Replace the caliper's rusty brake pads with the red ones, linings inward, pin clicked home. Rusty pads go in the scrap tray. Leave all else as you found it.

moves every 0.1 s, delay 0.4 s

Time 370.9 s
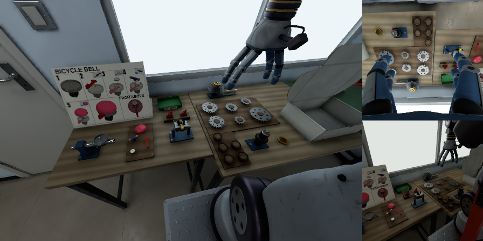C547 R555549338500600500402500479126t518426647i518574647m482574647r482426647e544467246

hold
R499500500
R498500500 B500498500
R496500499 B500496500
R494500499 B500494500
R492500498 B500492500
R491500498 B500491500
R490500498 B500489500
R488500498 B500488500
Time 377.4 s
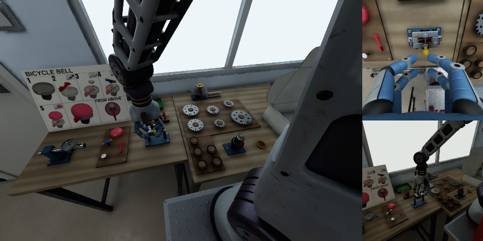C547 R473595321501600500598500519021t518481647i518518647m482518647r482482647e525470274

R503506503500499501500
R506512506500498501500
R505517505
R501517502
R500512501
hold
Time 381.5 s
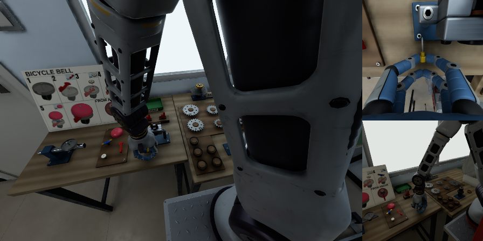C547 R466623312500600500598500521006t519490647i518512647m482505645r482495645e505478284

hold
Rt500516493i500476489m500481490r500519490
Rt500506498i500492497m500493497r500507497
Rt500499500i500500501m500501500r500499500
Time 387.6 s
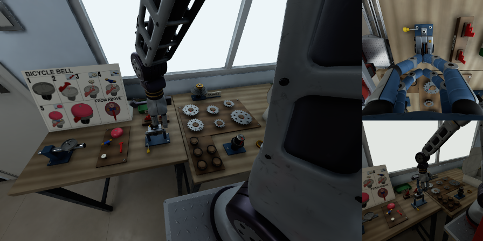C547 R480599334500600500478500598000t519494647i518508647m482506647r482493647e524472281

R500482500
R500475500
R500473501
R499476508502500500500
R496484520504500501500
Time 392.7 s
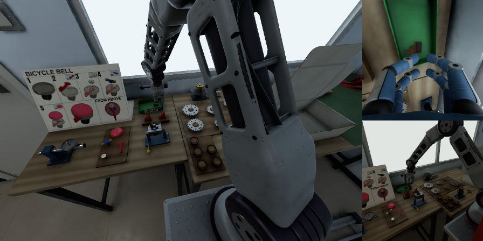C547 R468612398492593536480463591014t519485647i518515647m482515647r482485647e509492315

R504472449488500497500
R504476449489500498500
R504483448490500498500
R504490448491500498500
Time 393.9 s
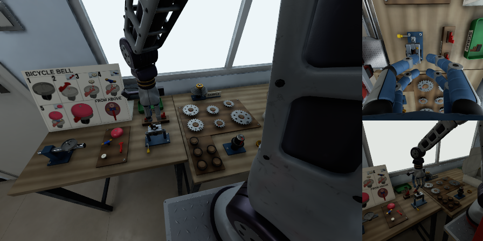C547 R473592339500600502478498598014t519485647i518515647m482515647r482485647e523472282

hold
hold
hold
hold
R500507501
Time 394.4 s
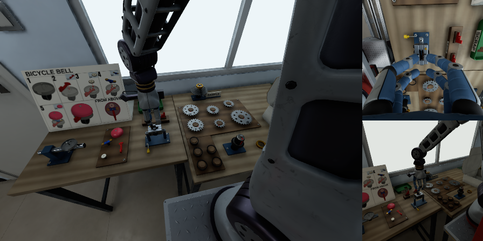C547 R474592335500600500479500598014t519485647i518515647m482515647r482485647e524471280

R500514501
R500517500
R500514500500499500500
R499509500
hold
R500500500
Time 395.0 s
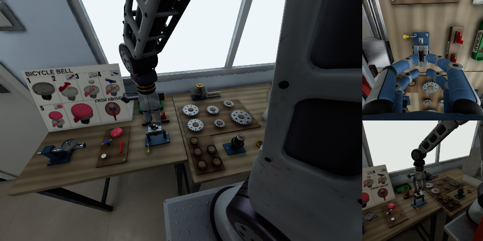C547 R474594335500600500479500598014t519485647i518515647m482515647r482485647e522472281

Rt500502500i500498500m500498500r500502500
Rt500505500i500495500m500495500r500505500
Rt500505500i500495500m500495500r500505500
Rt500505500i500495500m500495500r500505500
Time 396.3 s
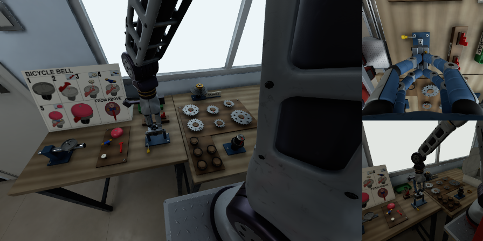C547 R473599335500600500478500598000t519493647i518508647m482507647r482493647e521473283

R500481500t500515492
R500474500
R498474505
R490484521504500501500
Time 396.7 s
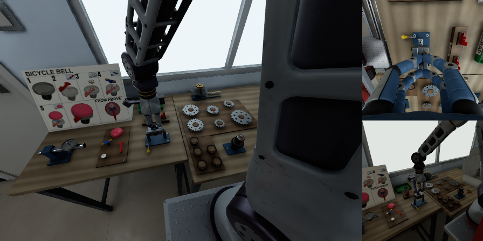C547 R473599335500600500478500598000t519495646i518507646m482505645r482495645e521473283

R482498538507500501500
R477508550510500502500
R474511556511500502500
R473511558512500502500
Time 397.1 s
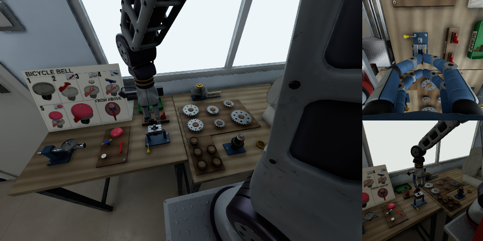C547 R473589337500600501478499598000t519495646i518507646m482505645r482495645e524471279

R473512558512500503500
R475514556511500503500
R476519554511500503500
R477523550510500502500
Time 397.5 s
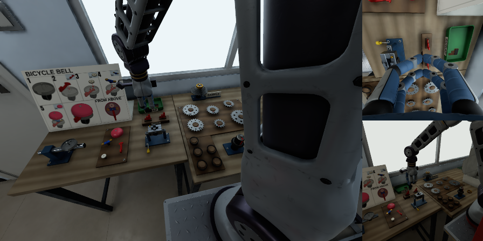C547 R462592359497599514478485597000t519495646i518507646m482505645r482495645e517476288

R479526545508500502500
R484524534506500501500
R489518524505500501500
R495509512
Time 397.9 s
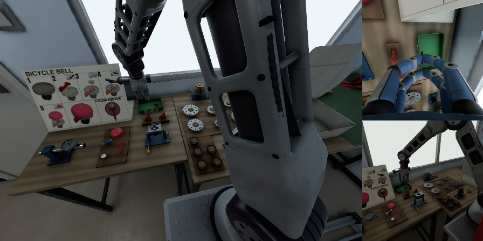C547 R452598382494596529479470593000t519495646i518507646m482505645r482495645e507484302

hold
R500499500
hold
hold
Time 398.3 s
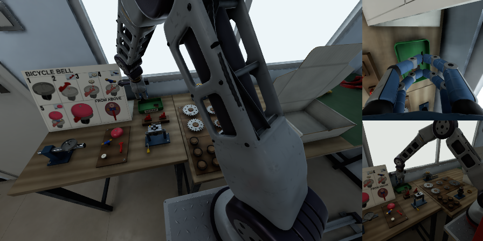C547 R446606394493593535479464591000t519495646i518507646m482505645r482495645e500494312

hold
R501509500
R502517500
R502522500
R502519499
R502516500
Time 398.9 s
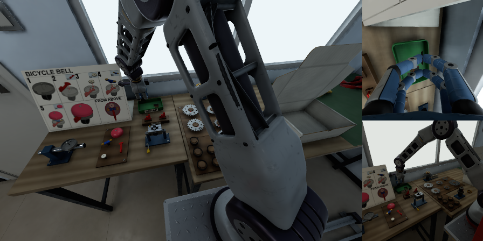C547 R445607395492593536480463591000t519495646i518507646m482505645r482495645e499495312

R501510500
R500505500
hold
hold
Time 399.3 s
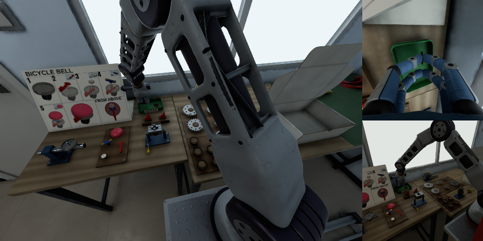C547 R446615395492593536480463591000t519495646i518507646m482505645r482495645e498498315

Rt500511494i500483491m500483491r500517491
Rt500504498i500494497m500494497r500506497
Rt500499500i500501500m500501500r500499500
hold
Rt500499500
Ri500500499m500501500r500500499
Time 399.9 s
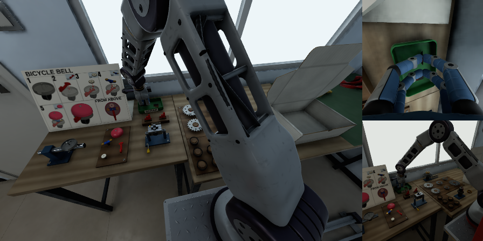C547 R446617395492593536480463591000t519494646i518507646m482505646r482495645e497499316

Rt500497500i500502500m500502500r500498500
Rt500494500i500506500m500506500r500494500
Rt500494500i500506500m500506500r500494501
Ri500504500
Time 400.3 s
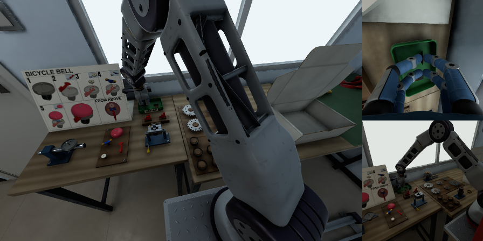C547 R446617395492593536480463591000t519492646i518509646m482507646r482493646e497499316

Rm500503500
Rr500498500
R500499499
R501492496r500499500
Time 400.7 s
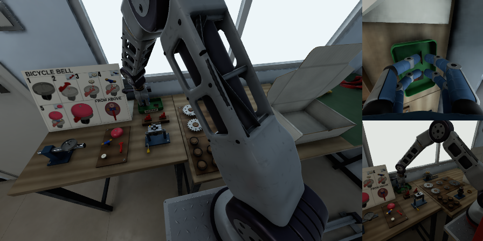C547 R446617395492593536480463591009t519487646i518513646m482511646r482488646e497499316

R502484492499500500500
R505480486496500500500
R511482478491500498500
R518482467485499497500
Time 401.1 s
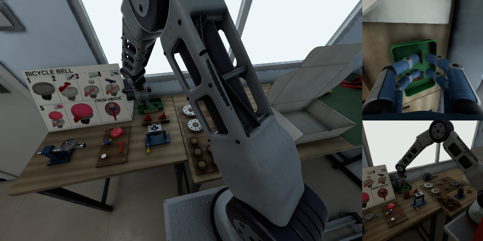C547 R446617395492593536480463591012t519486646i518514646m482514646r482486646e497499316

R523483458481499496500
R525488454481499496500
R524495456484499496500
R519499465488499497500
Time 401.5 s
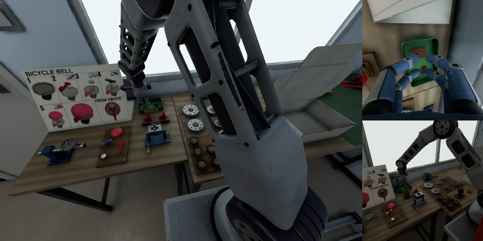C547 R449610389493595531479469593012t519486646i518514646m482514646r482485646e500493311

R514501476492500498500
R507502488496500499500
R503501495
hold
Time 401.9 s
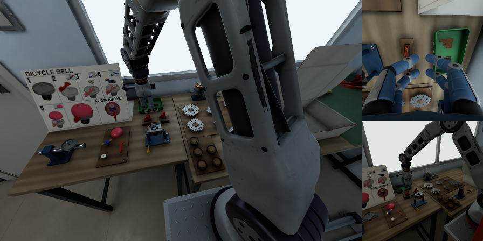C547 R459605371498600507477493597012t519486646i518514646m482514646r482485646e507487306

R500500500
hold
hold
hold
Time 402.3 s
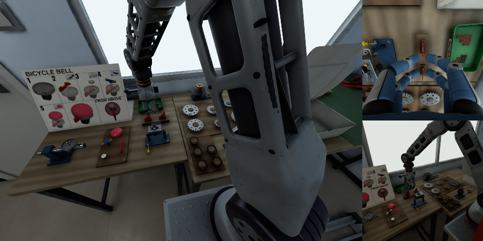C547 R463606364500600500476500597012t519486646i518514646m482514646r482485646e508485304

R500507500
R500514501500501500500
R501517501500502500500
R501515500
hold
R500503500
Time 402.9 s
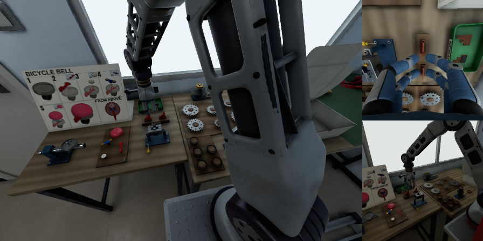C547 R463607364500600500476500597012t519486646i518514646m482514646r482485646e508486305

hold
Rt500502500i500498500m500498500r500503500
Rt500504500i500496500m500496500r500504500
Rr500504500
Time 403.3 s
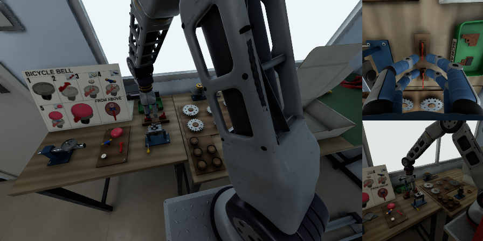C547 R463612364500600500478500598012t519486646i518514646m482514646r482485646e506488307

Rt500504500i500496500m500496500r500505500
Rt500504500i500496500m500496500r500505500
Rt500504500i500496500r500505500
Rt500504500i500496500m500496500r500505500
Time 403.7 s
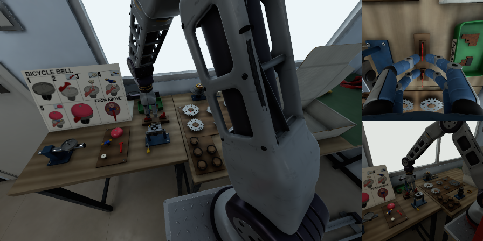C547 R463613364500600500478500598009t519487646i518513646m482513646r482487646e506488307

Rt500499500i500501500m500496500
Rt500502499i500496498m500497499r500504498
Rt500509496i500486494m500488494r500513493
Rt500515492i500478488m500480488r500521487
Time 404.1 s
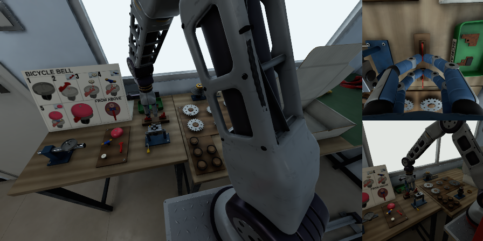C547 R463613364500600500478500598000t519492646i518508647m482508646r482493647e506488307

Rt500516491i500477487m500478487r500523486
Rm500478488
Rt500515492
hold
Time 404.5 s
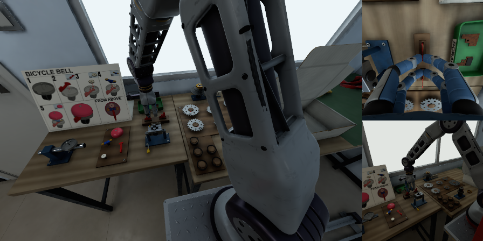C547 R463613364500600500478500598000t519494646i518507646m482506646r482495646e506488307

hold
R500490500
R500481499500498500500
R500477498500492500500
R500479497500484500500
R500479495500472500500
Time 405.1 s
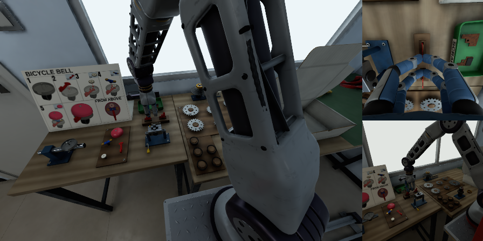C547 R463613364500600500478500598000t519494645i518506646m482506645r482496645e506488307

R500480494500463500500
R500481493500458500500
R500481493500457500500
R501481493500457500500
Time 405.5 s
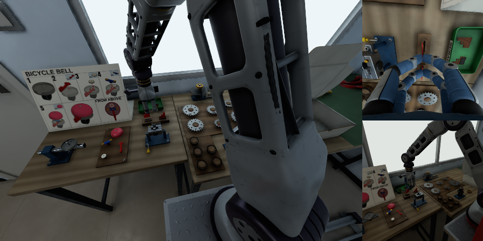C547 R463605364500600500471500596000t519494645i518506646m482506645r482496645e509485303

R500482493500458500500
R500484491500458500500
R500487489500457500500
R501491486500457500500
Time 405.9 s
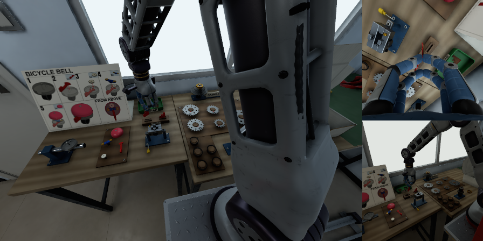C547 R463596361500600500421500561000t519494645i518506646m482506645r482496645e512481298

R500494483500458500500
R500496481500458500500
R500497480500457500500
R501497480500457500500
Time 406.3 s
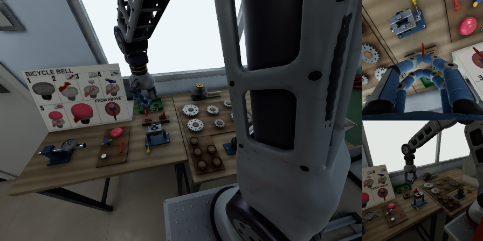C547 R463590358500600501401500512000t519494645i518506646m482506645r482496645e515478293

R501497480500457500500
R500497480500458501500
R500498480500458501500
R501498480500457500500
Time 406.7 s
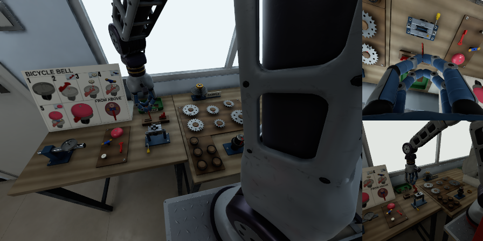C547 R463587349499600500416500445000t519494645i518506646m482506645r482496645e517475288

R501498481500458500500
R500501483500464500500
R500506488500473500500
R500511493500484500500
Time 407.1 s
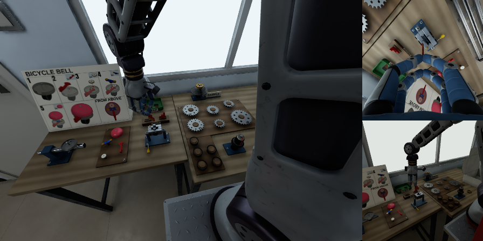C547 R464586341498600500464499407000t519494645i518506646m482506645r482496645e520473283

R500514497500492500500
R500511499
hold
hold
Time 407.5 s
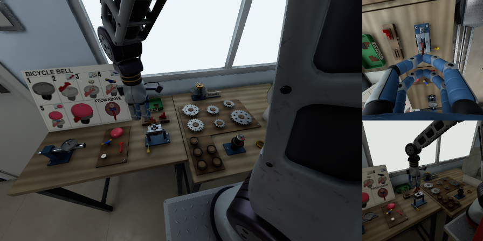C547 R464586334499600500511500401000t519494645i518506646m482506645r482496645e521472279

hold
hold
hold
hold
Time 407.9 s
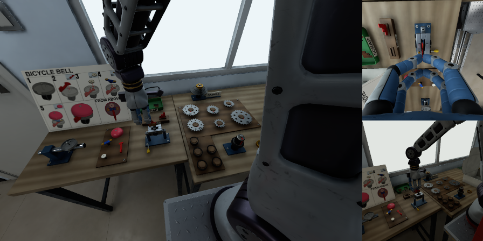C547 R464591333499600499522500402000t519494645i518506646m482506645r482496645e520472280

R501500500499500502500
R503501501497500505500
R505501501496500509500
R506502502497500511500
R506502501498500510500
R504503501499500507500
R502504501499500505500
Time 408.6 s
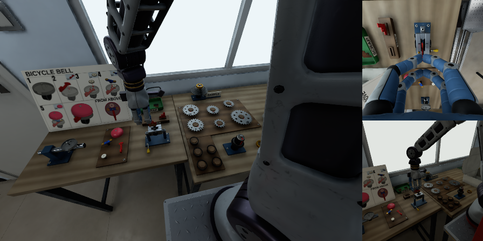C547 R464591333496600498522499402000t519494645i518506646m482506645r482496645e521472280

R501505500
R500504500500500500500
R500502501500500498500
R500502502501500497500
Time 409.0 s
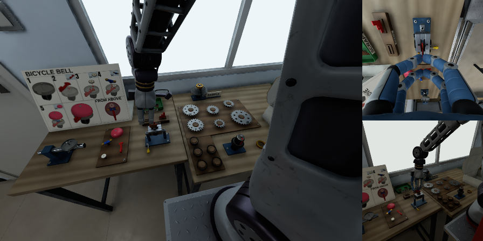C547 R466592334482598494522498402000t519494645i518506646m482506645r482496645e525471280

R501502501501500496500
R500503500501500495500
R499504500501500494500
R497505499501500494500
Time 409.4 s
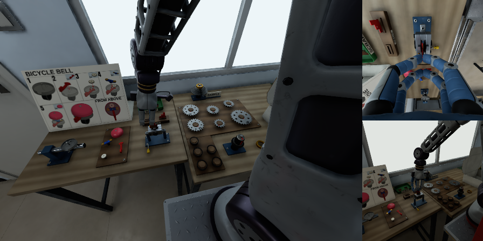C547 R466593334481598494522498402000t519494645i518506646m482506645r482496645e524472281

R497505499501500494500
R496505499502500494500
R496505500502500494500
R497505499501500494500
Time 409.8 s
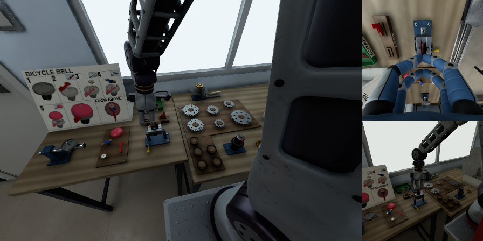C547 R467595334488599495522498402000t519494645i518506646m482506645r482496645e522472282

R497506499501500495500
R498505499501500496500
R499505500
R500504500
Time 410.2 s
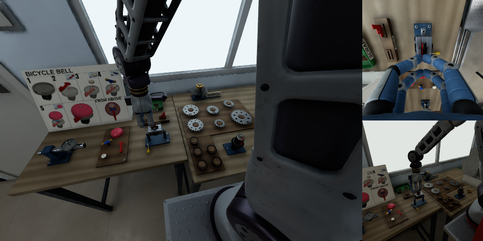C547 R465596334496600497522498402000t519494645i518506646m482506645r482496645e518474283

R500503500
hold
hold
Rt500512494i500482491m500482491r500518490
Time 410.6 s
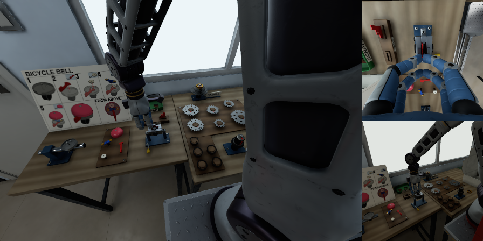C547 R465599334502600498522498402000t519494645i518506646m482506645r482496645e515475285

Rt500505498i500493497m500493497r500507497
Rt500499500i500501500m500501500r500499500
hold
Rt500499500
Ri500500499m500500499r500500499
Rt500498500i500502500m500502500r500498500
Rt500494500i500506500m500505500r500494500
Rt500493500i500506501m500505501r500493501
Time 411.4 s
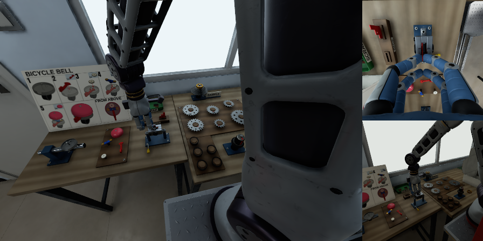C547 R465600334502600498522498402000t519492646i518508646m482508646r482494646e515475285

Rt500495501m500505501
R500499500
R500492500500501500500r500498500
R500484500500503500500
R502484503500511500500r500499500
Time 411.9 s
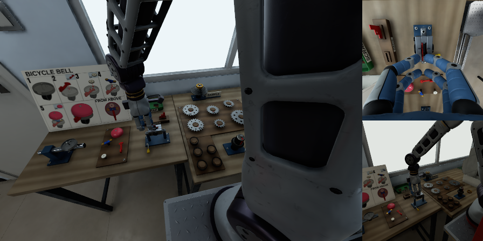C547 R465600334502600498522498402007t519489646i518511646m482511646r482490646e515475285

R504490507500522500500
R506495511500532500500
R506498512500539500500
R507500513500542500500
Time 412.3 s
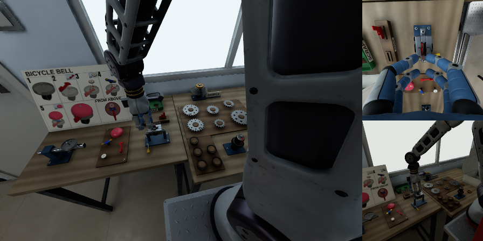C547 R465596334502600498520498402013t519485647i518514647m482514647r482486646e516474284

R507501513500542500500
R507500514501542500500
R506500514501542500500
R507500513500542500500
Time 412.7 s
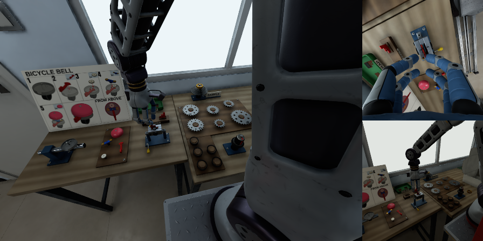C547 R466594337501600498485498401013t519485647i518514647m482514647r482486646e518474284

R507500513500543500500
R507500512500543499500
R507500513500542499500
R507500513500542499500
